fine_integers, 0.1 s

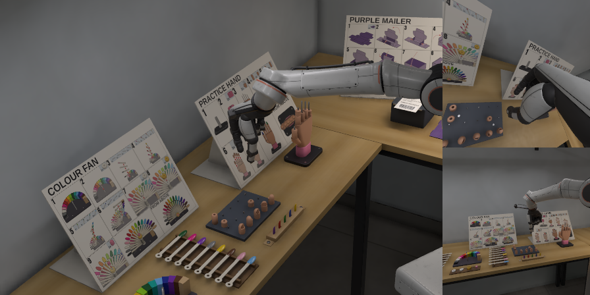R 613 377 170, 0 -1 -100, 100 -6 0, 23, tips 21 36 177, 21 98 178, 9 62 105, -14 57 94, -30 55 84. Base. Camera -857 1221 1200, 76 -40 -51, -49 -87 -6
61273,37697,16994,22844,21451,-40,2270,2109,3565,17652,2113,9775,17845,919,6156,10508,-1399,5729,9356,-3013,5544,8442,0,0,0

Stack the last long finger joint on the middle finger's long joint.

59433,42298,15172,23994,20277,-128,2268,2116,3510,17654,2089,9713,17833,907,6188,10467,-1403,5735,9349,-2961,5518,8453,4,1,0
